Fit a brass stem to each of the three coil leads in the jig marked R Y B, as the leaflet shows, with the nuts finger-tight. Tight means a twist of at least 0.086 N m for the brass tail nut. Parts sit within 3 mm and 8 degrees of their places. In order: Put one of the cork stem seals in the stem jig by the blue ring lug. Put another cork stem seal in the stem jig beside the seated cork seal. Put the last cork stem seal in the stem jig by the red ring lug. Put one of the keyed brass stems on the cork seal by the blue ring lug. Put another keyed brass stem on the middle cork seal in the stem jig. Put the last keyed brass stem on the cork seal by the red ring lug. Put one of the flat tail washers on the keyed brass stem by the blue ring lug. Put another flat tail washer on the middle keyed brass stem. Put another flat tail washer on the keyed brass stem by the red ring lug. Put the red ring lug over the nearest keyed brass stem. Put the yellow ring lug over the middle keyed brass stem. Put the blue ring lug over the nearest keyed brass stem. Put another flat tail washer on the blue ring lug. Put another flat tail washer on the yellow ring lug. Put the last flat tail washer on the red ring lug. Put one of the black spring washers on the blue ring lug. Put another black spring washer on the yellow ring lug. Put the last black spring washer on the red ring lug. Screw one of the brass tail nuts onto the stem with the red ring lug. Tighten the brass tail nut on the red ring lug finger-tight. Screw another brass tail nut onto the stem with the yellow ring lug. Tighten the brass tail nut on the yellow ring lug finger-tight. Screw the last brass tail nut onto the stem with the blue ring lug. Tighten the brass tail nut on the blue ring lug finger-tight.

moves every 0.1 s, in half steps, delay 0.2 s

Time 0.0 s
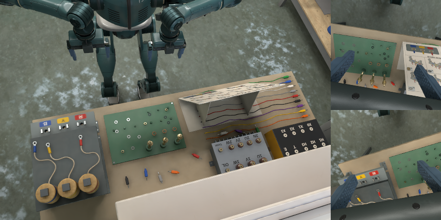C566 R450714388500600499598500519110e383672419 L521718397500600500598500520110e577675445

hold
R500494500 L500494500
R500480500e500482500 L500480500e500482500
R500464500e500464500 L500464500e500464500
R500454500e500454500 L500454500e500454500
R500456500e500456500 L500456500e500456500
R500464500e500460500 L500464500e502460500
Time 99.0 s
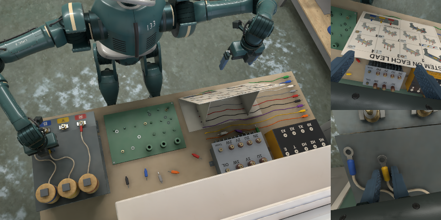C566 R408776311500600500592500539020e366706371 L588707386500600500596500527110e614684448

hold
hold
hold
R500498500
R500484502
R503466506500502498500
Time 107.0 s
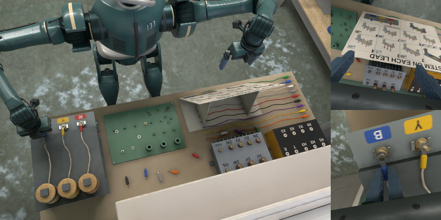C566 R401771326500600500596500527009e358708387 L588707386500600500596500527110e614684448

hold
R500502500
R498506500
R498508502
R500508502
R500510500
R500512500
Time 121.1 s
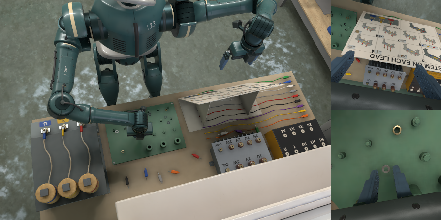C566 R499801338500600500600500510026e430718338 L588707386500600500596500527110e614684449

R498510500
R500506500
R500504500
R500502500500500500486
hold
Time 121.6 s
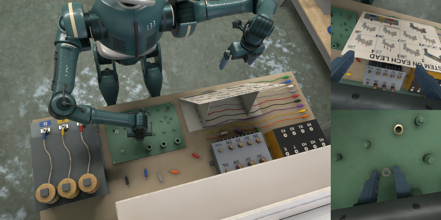C566 R499804338500600500600500510027e430720339 L588707386500600500596500527110e614684449

hold
hold
R500500500
R498484500500500500496
R494464501
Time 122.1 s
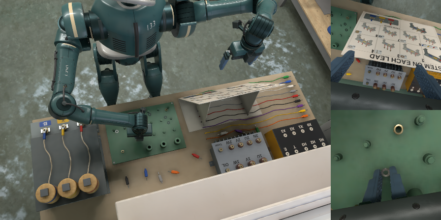C566 R499804338500600500600500510015e431720339 L588707386500600500596500527110e614684449

R476444498
R456432499
R434430499500500500500
R420434500
R409442499
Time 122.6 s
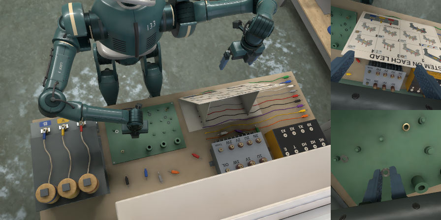C566 R493791337500600500600500510015e424713338 L588707386500600500596500527110e614684449

R407448498e407464530
R405454498e403464538
R403456500
R401460500
R399464498
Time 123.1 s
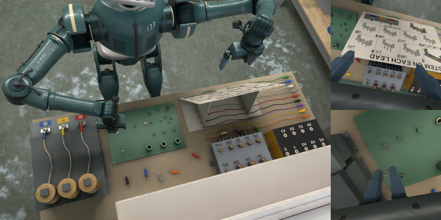C566 R469777337501600500600499510015e399704345 L588707386500600500596500527110e614685448

R397468499
R397470499
R395474497e424506580
R397478499e434508581
R401484498e444512580
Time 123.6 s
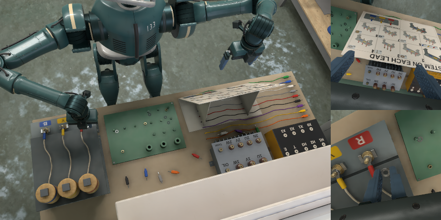C566 R442767337501600500600499510015e374702362 L588707386500600500596500527110e614685448

R411494499
R432506499
R452518499
R476524498
R492524499
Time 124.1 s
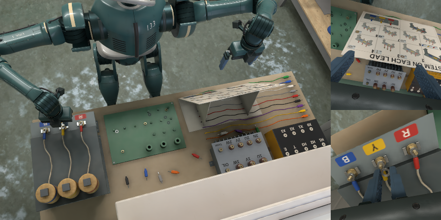C566 R419766337500600500600500510015e360706382 L588707386500600500596500527110e614684449

R500516500
hold
hold
hold
R502502500
R506504499
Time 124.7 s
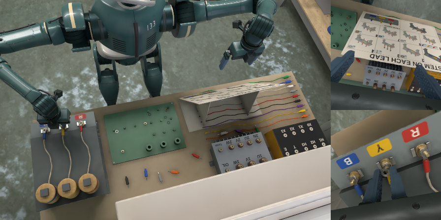C566 R417770337500600500600500510015e359707384 L588707386500600500596500527110e614684449

R504506500
R500508500
R500510500
R500512500
R500512500
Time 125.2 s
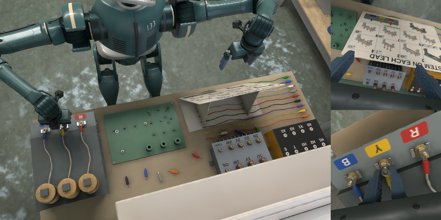C566 R418771337500600501600500510015e360707383 L588707386500600500596500527110e614684448

R500512500
R500508500
R500504500
hold
hold
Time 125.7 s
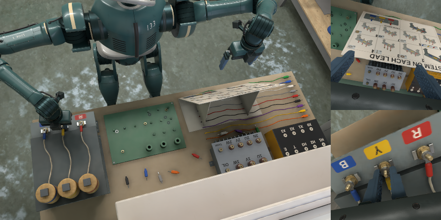C566 R418774337500600501600500510015e360708383 L588707386500600500596500527110e614684448

R500502500498500500511
hold
R500502500500500500500
R500500500
R500490500
R500472500
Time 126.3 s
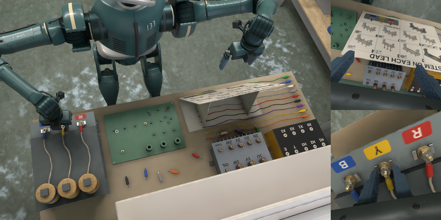C566 R418774337500600500600500510026e360708383 L588707386500600500596500527110e614684449

R510458503500512500500
R530454503500530500500
R555466506500554500500
R579482508500580500500e536478438
R594500510502596500500e549474425
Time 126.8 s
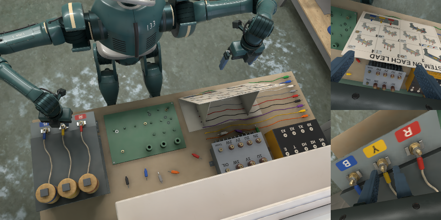C566 R420767338500600500600500500026e360707382 L588707386500600500596500527110e614684449

R600516510502602500500e562474417
R600528512500602500500e568488419
R600538512500600500500e578500420
R596550512500598498500e583508427
R590562511500594498500
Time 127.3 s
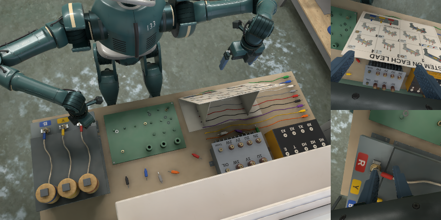C566 R444767340499600500567500426026e374701362 L588707386500600500596500527110e614684448

R583570509500586500500
R571580507500572500500
R555584506500556498500
R535580504500538498500
R518568502500520498500
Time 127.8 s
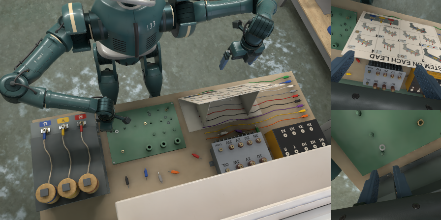C566 R467784343499600500494500400026e396707346 L588707386500600500596500527110e614684448

R508548499498508498500e516524496
R502530500e512508497
R500512500500500500500e502504500
Re498500500
R498500498
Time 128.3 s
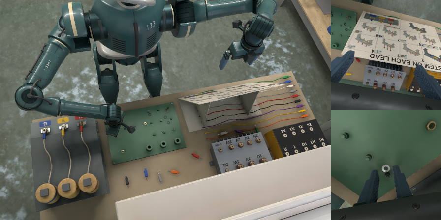C566 R473799343500600500475500403026e404715343 L588707386500600500596500527110e614684449

hold
R500502500
R500512500
R498520500
R498518500
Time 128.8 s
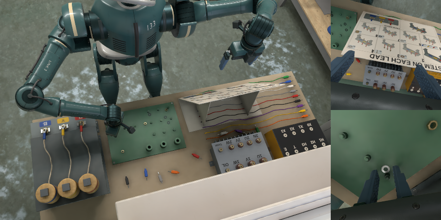C566 R472800343500600500475500403026e404715343 L588707386500600500596500527110e614684449

R500514500
R500508500
R500504500
hold
R500504500500500500487
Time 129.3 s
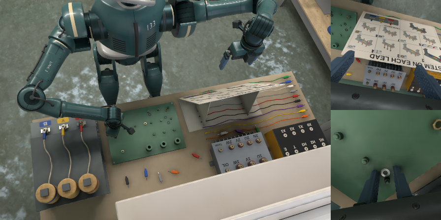C566 R472804343500600500475500403026e404717343 L588707386500600500596500527110e614684449

hold
hold
R500504504502500500496
hold
hold
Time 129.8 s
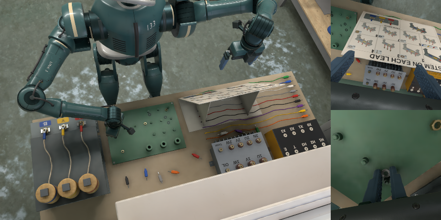C566 R472804343500600500475500403016e404717343 L588707386500600500596500527110e614684449

hold
R498490502
R498468500500498500500
R492442499500490500500
R484424500500478500500
R478426500500468500500
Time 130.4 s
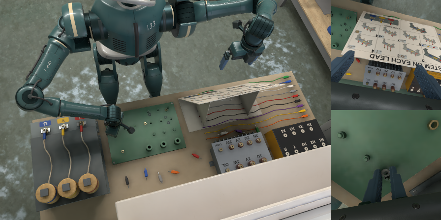C566 R472799343500600500477500403016e404716343 L588707386500600500596500527110e614684449

R474436499500464500500
R474448499500462500500
R474454499500460500500
R472462499500460502500
R472468499500462502500
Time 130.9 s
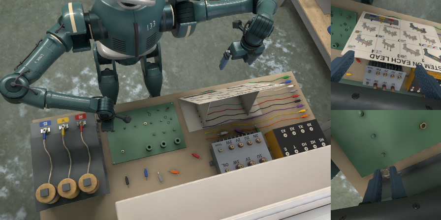C566 R466782343501600500507499400015e395706346 L588707386500600500596500527110e614684449

R474470499500462500500e472480519
R474472499500462500500e474482519
R472474499502462500500e472486521
R472478499502460500500
R472480499500460500500
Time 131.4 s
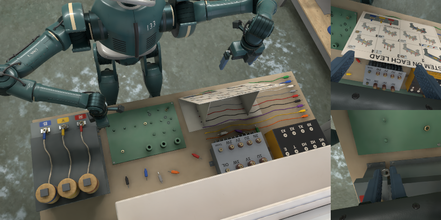C566 R458773343500600500542500409015e387702351 L588707386500600500596500527110e614684448

R474480499500462500500
R474482499500462500500
R474484499500460500500
R474484499500460500500
R474486499500462500500
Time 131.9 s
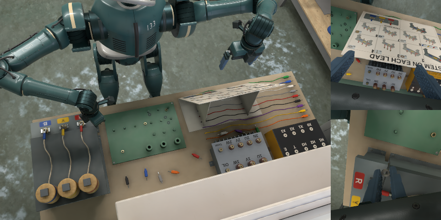C566 R451768342500600500571500430015e379700357 L588707386500600500596500527110e614684449

R472488499500462500500
R472490499500460500500
R474490499500460500500
R474492499498462502500
R474496499498462502500
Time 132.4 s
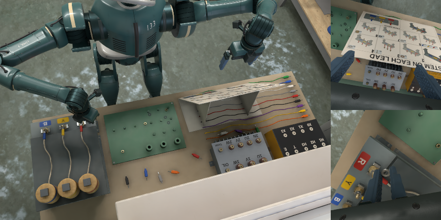C566 R444765342501600500592500460015e373701363 L588707386500600500596500527110e614684449

R472500499500462500500
R474510501502464500500
R476520500500466500500
R484526500500476500500e493504511
R494526499e498500502
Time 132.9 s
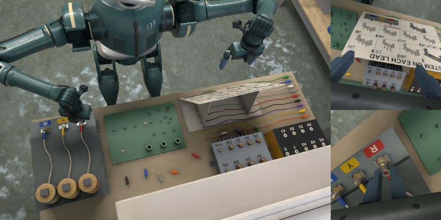C566 R437765342500600500600500494015e368703369 L588707386500600500596500527110e614684449

R500518498
hold
hold
hold
R504502500
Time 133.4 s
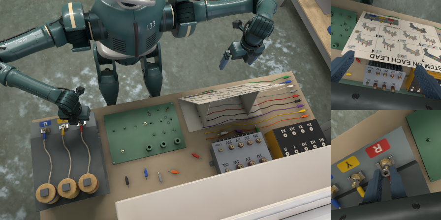C566 R435770342500600500600500501015e367704370 L588707386500600500596500527110e614684449

R504504500
R502506500
R500508502
R500510502
R500512502
R500512500
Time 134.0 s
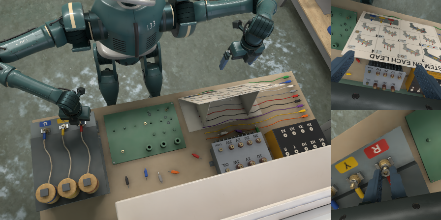C566 R436771342500600500600500501015e367704370 L588707386500600500596500527110e614684449

R500512500
R500508500
R500504500
hold
R500502500
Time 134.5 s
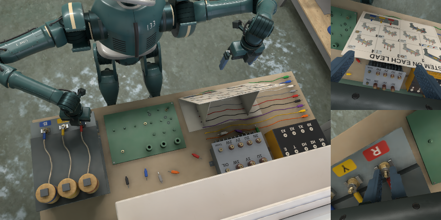C566 R436774342500600500600500501015e368705370 L588707386500600500596500527110e614684449

hold
hold
hold
R500502500500500500511
hold
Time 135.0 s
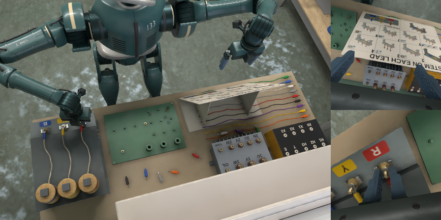C566 R436774342500600500600500501015e368705370 L588707386500600500596500527110e614684449

hold
hold
R500490500
R502472500
R514462503
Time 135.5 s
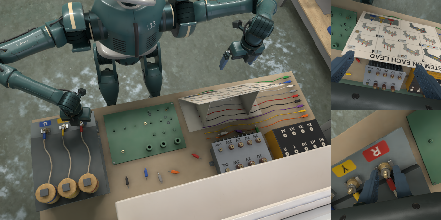C566 R436774342500600500600500501026e368705370 L588707386500600500596500527110e614684449

R535464504
R561476510500498500497
R586490513500496500500e567478431
R602502516e586478421
R606510517500498500500e597484424
